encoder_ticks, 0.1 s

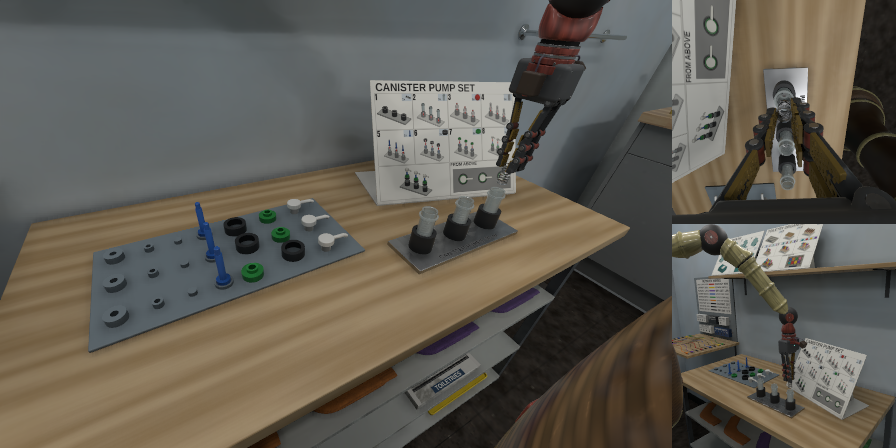R joints 31 38 32 73 0 37 -132, 589 -335 169, 0 0 -100, -98 -19 0, 19. Torso joints 409. Base. Camera 156 201 397, 76 -29 -57, -32 -95 6
2401,2480,2409,2881,2050,2464,545,19,409,0,0,2048

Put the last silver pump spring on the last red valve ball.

2401,2486,2409,2877,2051,2462,545,17,409,0,0,2048
